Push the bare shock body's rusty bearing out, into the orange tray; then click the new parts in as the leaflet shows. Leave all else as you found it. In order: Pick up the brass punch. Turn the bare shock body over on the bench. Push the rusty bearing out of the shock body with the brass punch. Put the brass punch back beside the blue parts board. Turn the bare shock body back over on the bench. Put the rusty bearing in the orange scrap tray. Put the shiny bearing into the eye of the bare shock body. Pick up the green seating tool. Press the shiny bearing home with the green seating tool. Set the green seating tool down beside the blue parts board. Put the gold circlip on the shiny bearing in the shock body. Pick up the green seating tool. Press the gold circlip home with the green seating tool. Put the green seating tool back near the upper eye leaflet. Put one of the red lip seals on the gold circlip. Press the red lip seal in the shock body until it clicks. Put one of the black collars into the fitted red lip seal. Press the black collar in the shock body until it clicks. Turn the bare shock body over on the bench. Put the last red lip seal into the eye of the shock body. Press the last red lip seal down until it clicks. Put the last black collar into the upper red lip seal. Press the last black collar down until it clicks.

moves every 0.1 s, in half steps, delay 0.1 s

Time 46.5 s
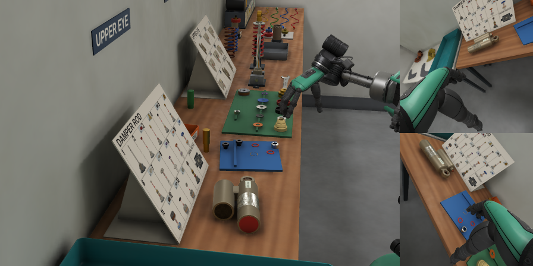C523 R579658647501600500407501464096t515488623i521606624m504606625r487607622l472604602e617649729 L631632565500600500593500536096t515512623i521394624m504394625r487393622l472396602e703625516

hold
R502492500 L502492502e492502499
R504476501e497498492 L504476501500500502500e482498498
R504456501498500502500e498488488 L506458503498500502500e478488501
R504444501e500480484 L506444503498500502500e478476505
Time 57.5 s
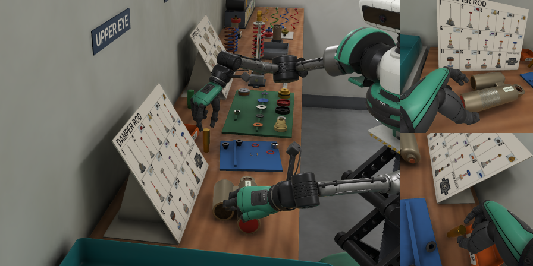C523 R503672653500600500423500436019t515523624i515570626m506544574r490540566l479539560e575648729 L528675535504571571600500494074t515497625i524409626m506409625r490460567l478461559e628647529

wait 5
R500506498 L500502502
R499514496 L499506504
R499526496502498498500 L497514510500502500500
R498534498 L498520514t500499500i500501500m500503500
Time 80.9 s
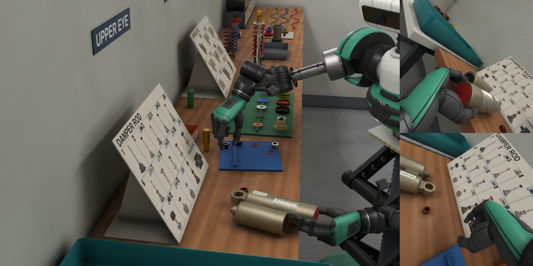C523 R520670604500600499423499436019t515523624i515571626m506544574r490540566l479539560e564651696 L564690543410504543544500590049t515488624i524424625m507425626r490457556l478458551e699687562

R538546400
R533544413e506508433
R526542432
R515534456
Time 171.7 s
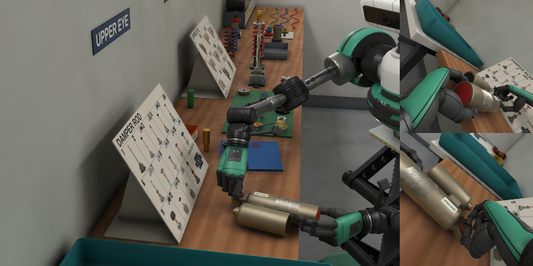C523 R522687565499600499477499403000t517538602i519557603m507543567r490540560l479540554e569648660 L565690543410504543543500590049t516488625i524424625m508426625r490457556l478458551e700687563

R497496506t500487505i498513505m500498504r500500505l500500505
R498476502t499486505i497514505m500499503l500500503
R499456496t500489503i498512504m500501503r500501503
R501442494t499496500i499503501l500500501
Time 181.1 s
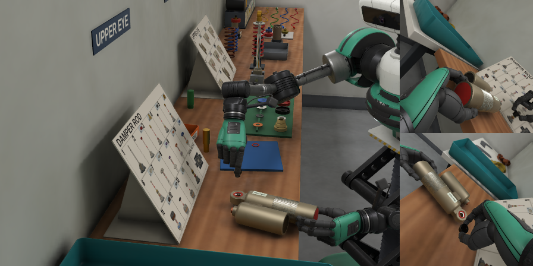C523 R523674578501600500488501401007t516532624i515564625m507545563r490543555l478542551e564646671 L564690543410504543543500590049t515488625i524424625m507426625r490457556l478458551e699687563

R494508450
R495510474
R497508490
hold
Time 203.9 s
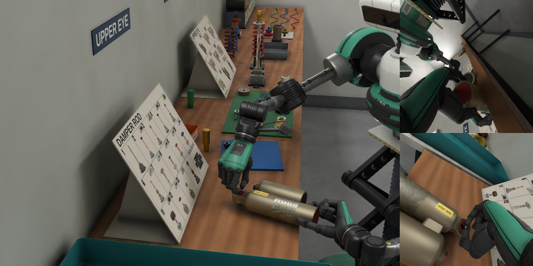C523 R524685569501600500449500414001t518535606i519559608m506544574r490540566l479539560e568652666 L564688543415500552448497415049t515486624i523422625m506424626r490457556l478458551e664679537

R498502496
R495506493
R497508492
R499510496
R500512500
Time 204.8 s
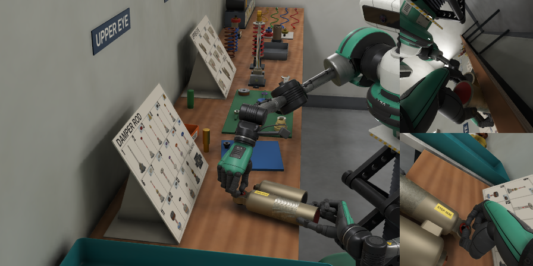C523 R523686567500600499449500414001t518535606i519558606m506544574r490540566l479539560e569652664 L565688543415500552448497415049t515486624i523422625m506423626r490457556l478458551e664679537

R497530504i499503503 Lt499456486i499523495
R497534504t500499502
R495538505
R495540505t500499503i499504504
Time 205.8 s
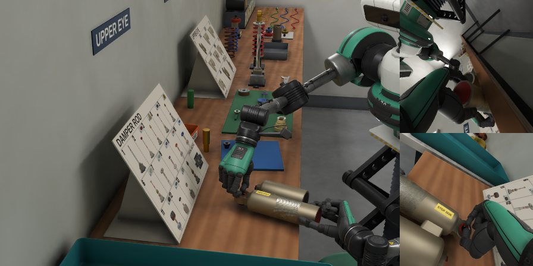C523 R524687567500600498449498414000t518536605i519558606m506544574r490540566l479539560e569653664 L566688544415500552448497415049t515486624i524422625m506423626r490457556l478458551e664679537

R495518505t499483505i496522505
R497502504t499484504i496519504
R498478502t500487504i500501499
R500456502t500489502i501492497
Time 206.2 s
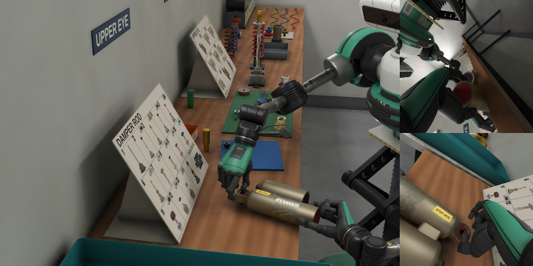C523 R523686567501600500449501414026t517520608i515579610m506544574r490540566l479539560e569651664 L565688544415500553447498415049t515486624i524422625m506423626r490457556l478458551e663679537

R504442499t500499500i502491498
R504444498t500505499i501495499
R504458498t500507498
R502472500
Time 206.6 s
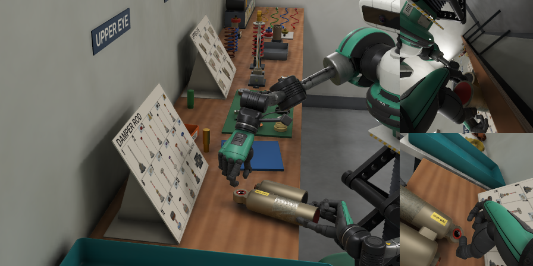C523 R524676567501600500449500414022t517520608i517570608m506544574r490540566l479539560e568648663 L564688544415500553447498415049t515486624i524422625m506423626r490457556l478458551e663679537

R500484500
R500492500t500501500
hold
hold
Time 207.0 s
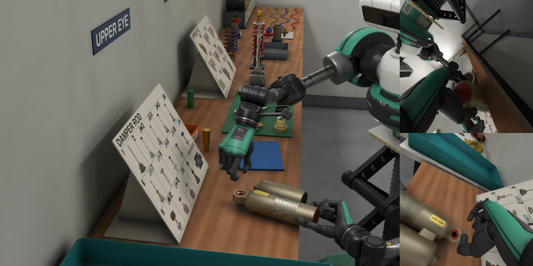C523 R524673567501600500449500414018t517524606i517570608m506544574r490540566l479539560e567646663 L564688543415500552448498415049t515486624i524422625m506423626r490457556l478458551e663679537

L502500502
hold
Rt501498503i499503505
Rt501489513i498514514
Rt502476517i498527516
Rt498468512i500530509 Lm501518495
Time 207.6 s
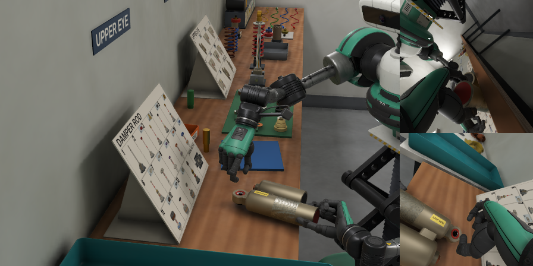C523 R524673567501600500449500414029t518518615i515580619m506544574r490540566l479539560e567646663 L564688543415500552448498415049t515486624i524422626m506423626r490457556l478458551e664679537

hold
hold
Rt499496499
hold
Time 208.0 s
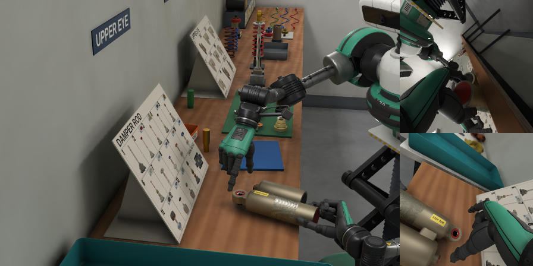C523 R524673567501600500449500414071t515488623i516605624m506544574r490540566l479539560e567646663 L564688543415500552448498415049t515486624i524422626m506423626r490457556l478458551e664679537

hold
R500500502i500498501
R500500512500498500500t499506501i499488501
R499500524500492500500t499511501i499483501
R498500547500486500500t500511501e486510548
R497502569500480500500t500512500i500489500
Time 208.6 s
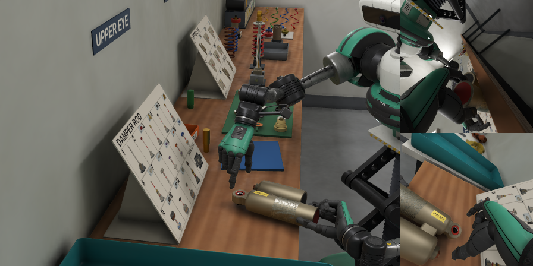C523 R524673571501600500453500412053t515498624i515589625m506544574r490540566l479539560e566648667 L564688543415500552448498415049t515486624i524422626m506423626r490457556l478458551e664679537

R495502589500476500500t500512500i500488500
R495502599500472500500t500511500i500487500
R495502603502470500500t500511500i500488500
R495502603502470500500t500511500i500495500
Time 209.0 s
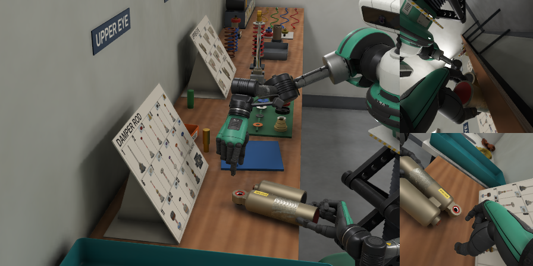C523 R523674590500600500470500405032t515512625i515575625m506544574r490540566l479539560e564652684 L564688543415500552448498415049t515486624i524422626m506423626r490457556l478458551e664679537

R495502603500470498500t500510500i500495500
R495504603500470498500t500501500i500499500
R495504605502470498500t501501499i501493499m500500499r500500499l500500499
R495502605502470500500t500501500i500498500m500500501r499500500l501500500
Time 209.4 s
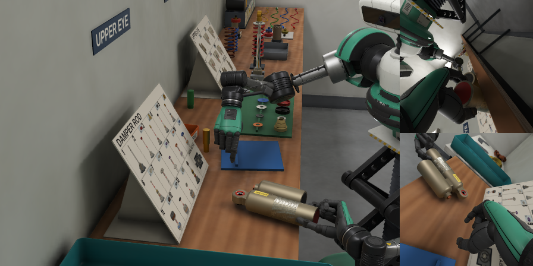C523 R522674608500600500487500401024t515519625i515571625m506544574r490540566l479539560e565654695 L564688543415500552448498415049t515486624i524422626m506423626r490457556l478458551e664679537

R495502605500468500500t500505500m500500501r499500500l501500500
R497504603500468500500m500500501r500500501l500500501
R495504603500470498500t500504499i500496499m500500499r501500499l500500499
R495504603502470498500t500501500i500501500m499500500r501500500l500501500
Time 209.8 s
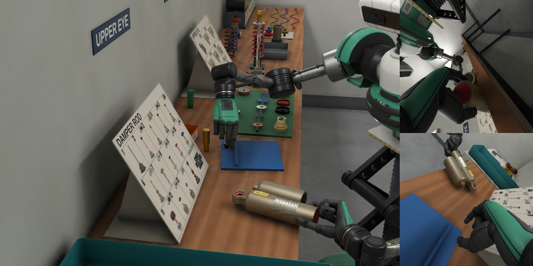C523 R521675628499600500509500400019t515523624i515569625m506544574r490540566l479539560e568655708 L564688543415500552448498415049t515486624i524422626m506423626r490457556l478458551e664679537

R495504601502472498500i500501500m500500501l501500500e514486549
R496506595502472500500m500500501
R496510579500478500500
R497516559500482500500
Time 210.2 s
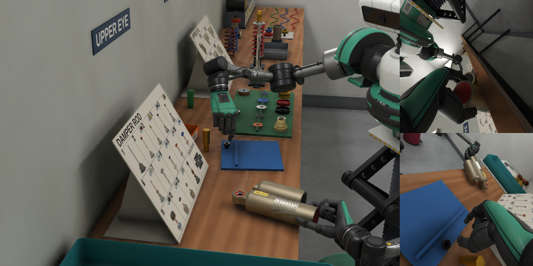C523 R520676648499600500528500404018t515523624i515570625m506543575r491540566l479539560e571653718 L564688543415500552448498415049t515486624i524422626m506423626r490457556l478458551e664679537

R500518534
R500516516502496500500
R501508504
hold
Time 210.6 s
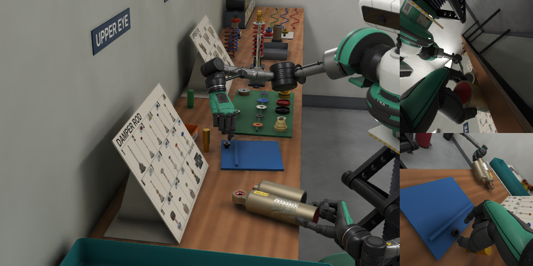C523 R519679654499600500534500406018t515523624i515570625m506543575r491540566l479539560e573653722 L564688543415500552448498415049t515486624i524422626m506423626r490457556l478458551e664679537

hold
R500506502
R500512502500500498500
R502522504
R502528504
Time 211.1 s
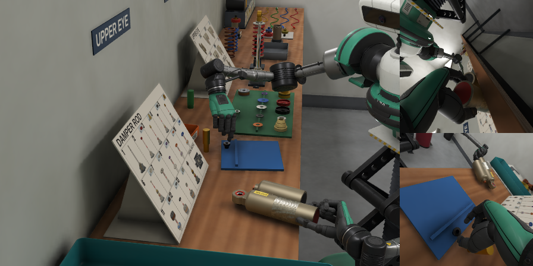C523 R519681654500600500534500406018t515523624i515570625m506543575r491540566l479539560e573653722 L564688543415500552448498415049t515486624i524422626m506423626r490457556l478458551e664679537

R502532504
R500528502
R500520502
R500512500
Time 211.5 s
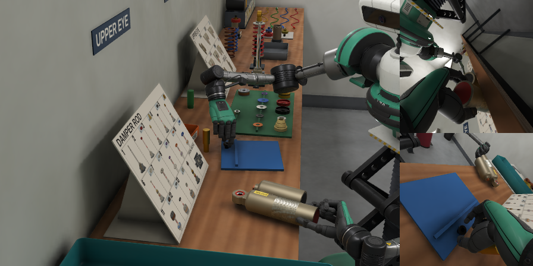C523 R520687655500600500534500406018t515523624i515570625m506543575r491540566l479539560e574655722 L564688543415500552448498415049t515486624i524422626m506423626r490457556l478458551e664679537

hold
hold
hold
Rt500506500i500496500
Rt500511500i500490500
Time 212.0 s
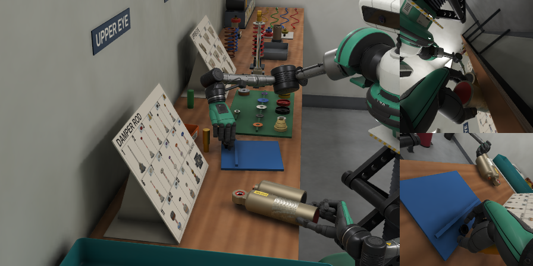C523 R519688655500600500534500406018t515523624i515570625m506543575r491540566l479539560e574656722 L564688543415500552448498415049t515486624i524422626m506423626r490457556l478458551e664679537

Rt500504499i500497499m500500499
Rt501509498i501492498m500500497r499500498l500500498
Rt501513496i502488496r500500497l500500497
Rm500500497
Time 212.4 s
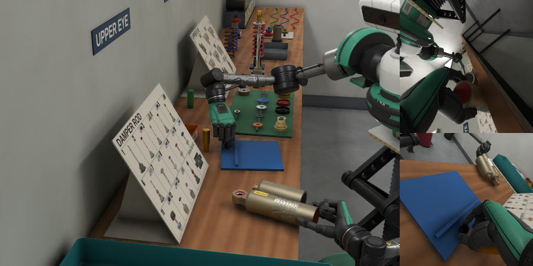C523 R519688655500600500534500406009t515530624i516564625m506544574r490540566l479539559e574656722 L564688543415500552448498415049t515486624i524422626m506423626r490457556l478458551e664679537

Rm500500497r500500497l501500497 Lt501456486i498523494m500519494
Rt501512496i501490497m500500497r500500497
Rm500500497l501500498
Rm500500497r500500497l500500498
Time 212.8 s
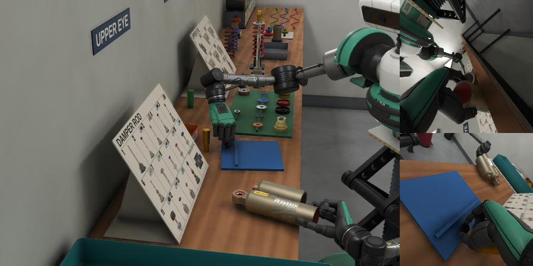C523 R519688655500600500534500406006t515532624i516562624m506544570r490540562l480539556e574656722 L564688543415500552448498415049t515486624i524422625m506423626r490457556l478458551e664679537

Rm500500497l500500498
hold
R500492502t501511497m500500497r499501498l500501498
R502484500
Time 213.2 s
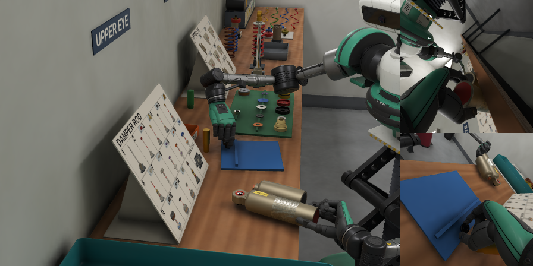C523 R519688655500600500534500406006t515532623i516562624m506544566r491540559l479539553e574656722 L564688543415500552448498415049t515486624i524422625m506423626r490457556l478458551e664679537

R501476490
R501470474500504500500t501512497m500501498r500501499l500501499
R501470447500508500500
R505474425500514500500
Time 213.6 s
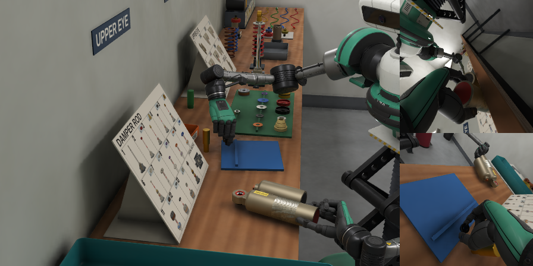C523 R519683651500600500532500405006t515532624i516562624m506544563r490541557l479541552e572655720 L564688543415500552448498415049t515486624i524422625m506423626r490457556l478458551e664679537

R506480402500518500500r500501499l500501499
R504484391500520500500
R505486384498520500500e478498438
R505486384498520500500r499502499
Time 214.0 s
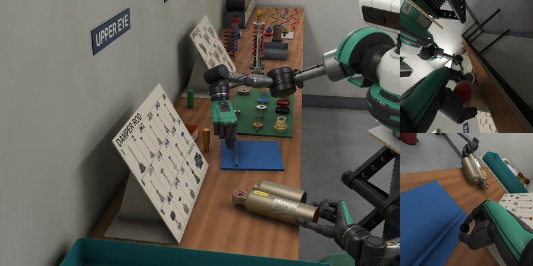C523 R520680632501600501520500402006t515532624i516562624m506545562r490542556l478542551e568655708 L564688543415500552448498415049t515486624i524422625m506423626r490457556l478458551e664679537

R505486384498522502500
R505488384500522502500
R505488384500522502500
R505486384500520500500
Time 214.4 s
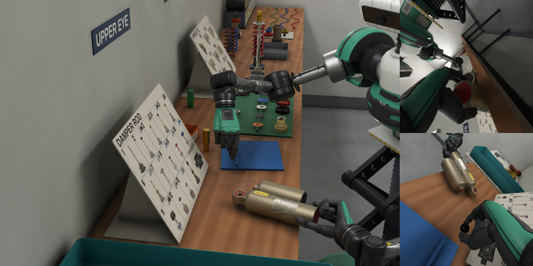C523 R522677609501600501506501400006t515532624i516562624m506545562r489543556l478542550e565653693 L564688543415500552448498415049t515486624i524422625m506423626r490457556l478458551e664679537

R505486384498520500500
R503488385498522502500
R504490387498522502500
R504492393500520502500
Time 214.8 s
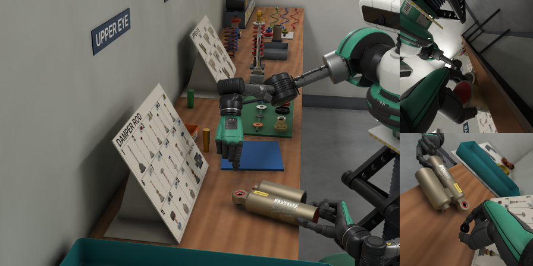C523 R523675585501600500491501400006t515532624i516562624m506545562r489543556l478542550e565649675 L564688543415500552448498415049t515486624i524422625m506423626r490457556l478458551e664679537

R505498411500516502500
R504504433500512502500
R501508462498508502500
R500508482
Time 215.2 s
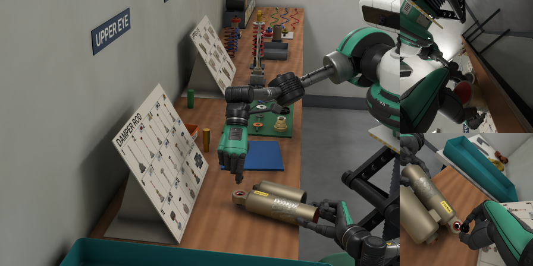C523 R524675568501600501481501402006t515532624i516562624m506545562r489543556l478542550e567645662 L564688543415500552448498415049t515486624i524422625m506423626r490457556l478458551e664679537

R499508496498502500500
hold
hold
R500498500
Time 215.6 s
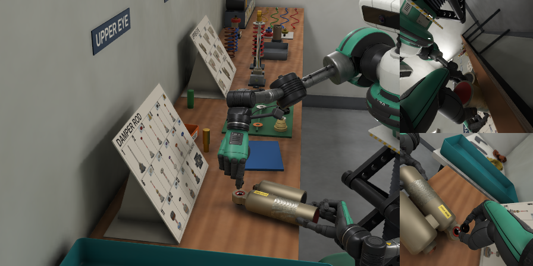C523 R523676567501600500480500402006t515532624i516562624m506545562r489543556l478542550e568645661 L564688543415500552448498415049t515486624i524422625m506423626r490457556l478458551e664679537

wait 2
R500502502503500496500
R502508502509500491500
R502514500514500484500e504464469
R504520499516500482500e507456461
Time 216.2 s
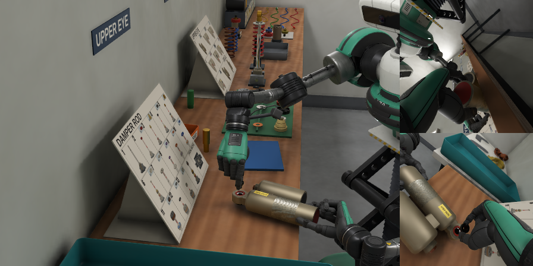C523 R524677567505600503480504402006t515532624i516562624m506545562r489543556l478542550e568642658 L564688543415500552448498415049t515486624i524422625m506423626r490457556l478458551e664679537

R500518502510500487500e506466471
R500514502505500493500e506484485
R500510502e501494496
R500506500e500498500
